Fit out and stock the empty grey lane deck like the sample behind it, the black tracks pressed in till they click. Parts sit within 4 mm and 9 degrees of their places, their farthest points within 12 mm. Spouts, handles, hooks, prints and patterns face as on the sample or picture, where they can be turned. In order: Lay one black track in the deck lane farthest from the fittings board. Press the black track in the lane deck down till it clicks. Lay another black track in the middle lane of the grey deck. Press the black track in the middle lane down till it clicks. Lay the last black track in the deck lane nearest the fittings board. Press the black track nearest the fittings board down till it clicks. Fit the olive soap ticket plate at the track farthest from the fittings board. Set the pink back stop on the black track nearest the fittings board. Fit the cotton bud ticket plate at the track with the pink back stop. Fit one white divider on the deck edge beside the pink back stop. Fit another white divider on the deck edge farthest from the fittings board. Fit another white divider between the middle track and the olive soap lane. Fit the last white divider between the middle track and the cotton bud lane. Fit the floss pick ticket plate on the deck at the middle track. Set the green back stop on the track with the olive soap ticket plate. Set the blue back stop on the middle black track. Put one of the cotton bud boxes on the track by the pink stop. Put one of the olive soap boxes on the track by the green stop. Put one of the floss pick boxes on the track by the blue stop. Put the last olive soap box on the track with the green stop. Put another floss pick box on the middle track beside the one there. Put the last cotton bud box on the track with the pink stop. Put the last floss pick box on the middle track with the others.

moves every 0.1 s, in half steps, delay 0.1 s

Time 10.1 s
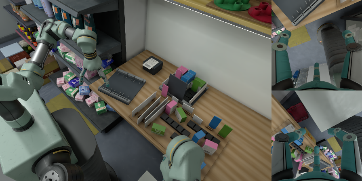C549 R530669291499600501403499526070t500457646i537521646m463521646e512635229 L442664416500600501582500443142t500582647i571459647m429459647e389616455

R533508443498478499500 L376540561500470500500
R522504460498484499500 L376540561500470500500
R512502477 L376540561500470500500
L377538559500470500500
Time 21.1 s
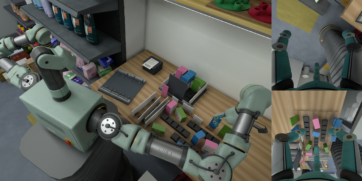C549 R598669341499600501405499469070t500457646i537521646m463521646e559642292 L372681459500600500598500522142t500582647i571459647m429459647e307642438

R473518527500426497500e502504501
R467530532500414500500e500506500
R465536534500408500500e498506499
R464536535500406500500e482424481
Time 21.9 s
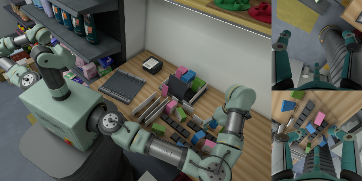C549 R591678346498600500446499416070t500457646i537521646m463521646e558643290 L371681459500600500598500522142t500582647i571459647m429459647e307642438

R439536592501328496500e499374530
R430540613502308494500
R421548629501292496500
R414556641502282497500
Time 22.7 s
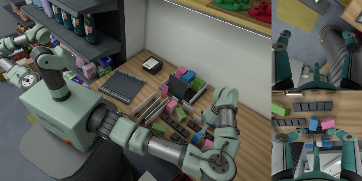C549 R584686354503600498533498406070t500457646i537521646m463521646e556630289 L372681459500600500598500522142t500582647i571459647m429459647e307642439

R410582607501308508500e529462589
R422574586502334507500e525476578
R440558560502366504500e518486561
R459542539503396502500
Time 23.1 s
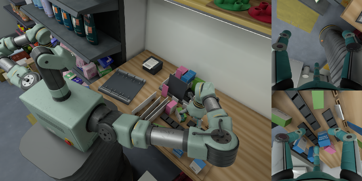C549 R571698371500600499597499476070t500457646i537521646m463521646e560622302 L372681459500600500598500522142t500582647i571459647m429459647e307642439

R465538531502404501500
R467538532502406501500
R465540534502406501500
R468546534502412501500
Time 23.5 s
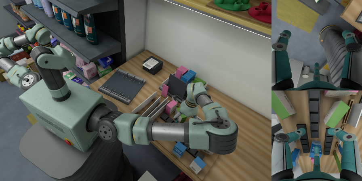C549 R565705377500600500595500532070t500457646i537521646m463521646e561620310 L371681459500600500598500522142t500582647i571459647m429459647e307642438

R472560526500428500500
R481570518500446500500e514522550
R488564508500468500500e513528536
R495550503e510526523
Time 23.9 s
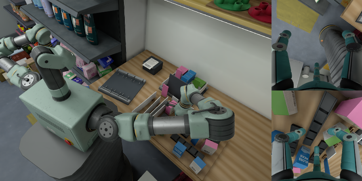C549 R561715382500600499574500567070t500457646i537521646m463521646e563619320 L371681459500600500598500522142t500582647i571459647m429459647e307642438

R498526499e504510514
Re502504507
hold
hold
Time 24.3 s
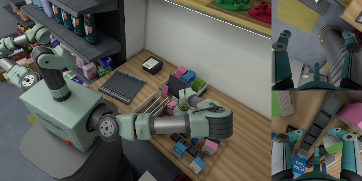C549 R561720382500600500571500570070t500457646i537521646m463521646e564622323 L372681459500600500598500522142t500582647i571459647m429459647e307642438

R500510497
R500522497501500498500
R500532497
R498532499
hold
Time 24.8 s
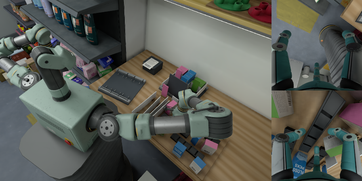C549 R561723382500600500572500570070t500457646i537521646m463521646e565624324 L371681459500600500598500522142t500582647i571459647m429459647e307642438

R498510499
hold
R500498497
hold
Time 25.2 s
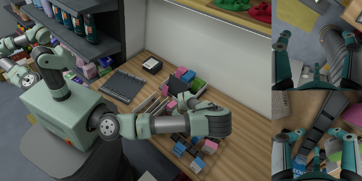C549 R561726382501600500572500570070t500457646i537521646m463521646e565625325 L371681459500600500598500522142t500582647i571459647m429459647e307642438

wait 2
Rt500504500i497498500m503498500
Rt500512500i490494500m510494500
Rt500506500i496498500m504498500
Rt500503499i495497499m505497499
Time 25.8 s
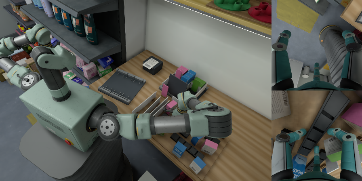C549 R561726382501600500572500570062t500462647i534519646m466519646e565625325 L372681459500600500598500522142t500582647i571459647m429459647e307642438

Rt500506498i491495497m509495497
Rt500510497i488492496m512492496
R498496499
R498484499t500512497i493494498
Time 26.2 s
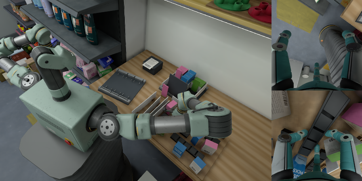C549 R561726382501600500572499570051t500464646i527516645m472517645e565625325 L372681459500600500598500522142t500582647i571459647m429459647e307642438

R498468499i495494499m507493498
R500444497m506492498
R500424497t500511497i495493498m506491498
R500400497
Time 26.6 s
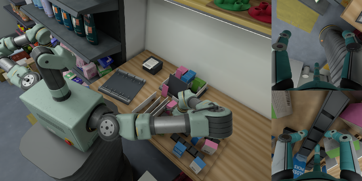C549 R561722382501600500571499570049t500465646i526516645m474517645e565623323 L372681459500600500598500522142t500582647i571459647m429459647e307642438

R498386496e482458465
R493382487i496492498m505490498
R487388474
R480410458
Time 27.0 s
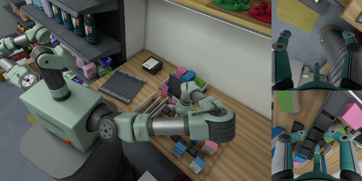C549 R561705381501600500571499570049t500465646i526516645m473517646e562616317 L371681459500600500598500522142t500582647i571459647m429459647e307642438

R474434449
R477458451
R483474461
R490486477i498492498m505490497
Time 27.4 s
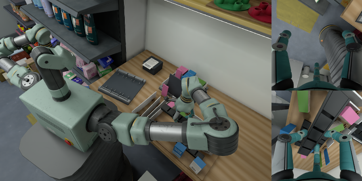C549 R557693374501600501571499570049t500464646i526516645m473516646e558614306 L371681459500600500598500522142t500582647i571459647m429459647e307642438

hold
R498496496
hold
Rm504491497
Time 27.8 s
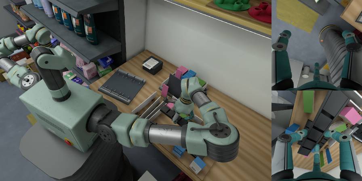C549 R556691372501600500571499570049t500464646i526515645m473516646e557614303 L372681459500600500598500522142t500582647i571459647m429459647e307642438

hold
hold
R501496496500502500500
R501496493500504500500
R504494488502506501500
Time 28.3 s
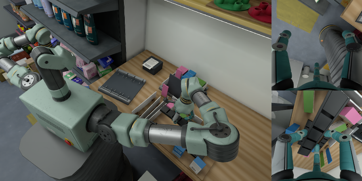C549 R556691371501600500572500570049t500464646i526515645m473516645e557614303 L372681459500600500598500522142t500582647i571459647m429459647e307642438

R505494484502508501500
R507492478500510500500e499518479
R507492475500514500500
R507492472500516500500
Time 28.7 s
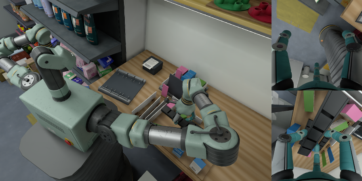C549 R557690369500600501574499567049t500464646i526515645m473516645e557616300 L372681459500600500598500522142t500582647i571459647m429459647e307642438

R508492471500518500500
R505494468500520500500e495528471
R505494468498520499500i499492499m503491498e496534469
R501496470498522499500e500546472
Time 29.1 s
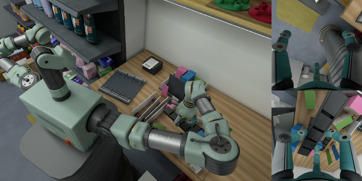C549 R559689365500600501581500559049t500464646i526515645m473516645e556620295 L372681459500600500598500522142t500582647i571459647m429459647e307642438

R498498473498522499500e501552476
R495500478500522500500e504558482
R491502485500520500500e507564488
R489502491500518500500e510566497
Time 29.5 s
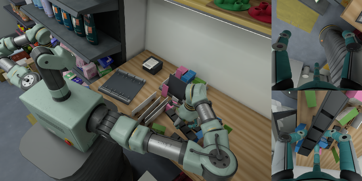C549 R559689361500600500587500548050t500463646i527515646m473516645e556628290 L372681459500600500598500522142t500582647i571459647m429459647e307642438

R488500496500516500500e512566504
R487500500500514500500e513560513
R486498504500512500500e513550518
R485498509500510500500e516544525
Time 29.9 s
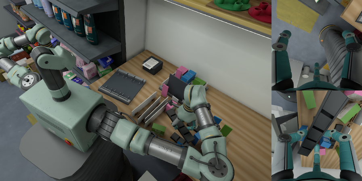C549 R557690360500600501592500540050t500463646i527515646m473516645e557638290 L372681459500600500598500522142t500582647i571459647m429459647e307642438

R483494512500508500500e514540527
R483492515500508500500e516536531
R484488518500508500500e518532535
R484488520e515520535 Le500498500
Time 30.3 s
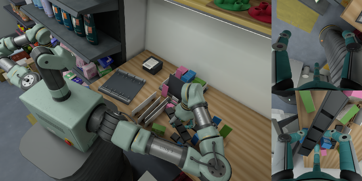C549 R555689362500600500594500535050t500463646i527515646m473516645e559645294 L372681459500600500598500522142t500582647i571459647m429459647e307642438

R484484523500506500500e516512538 Le502502501
R485482522e516508538
R485478522500506500500e516504538
R487478520e514500534
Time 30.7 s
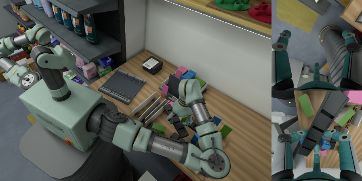C549 R552688366500600500595500531050t500463646i527515646m473516645e562648299 L372681459500600500598500522142t500582647i571459647m429459647e307642438

R488476518500504500500e512496533
R489478517500504500500e512494530
R490478515e510494529
R492480514500504500500e510492523
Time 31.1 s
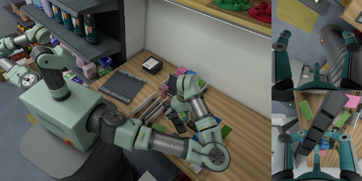C549 R550684370500600500596500529050t500463646i527515646m473516645e564647304 L372681459500600500598500522142t500582647i571459647m429459647e307642438

R493482509
R493486505
R496490502
R497494500
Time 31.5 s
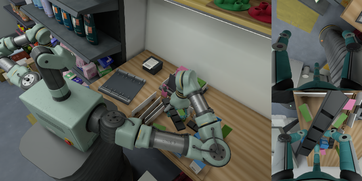C549 R549681372500600500596500527050t500463646i527515646m473516645e565646308 L372681459500600500598500522142t500582647i571459647m429459647e307642438

hold
hold
R488500511500504500500
R476502524500506500500
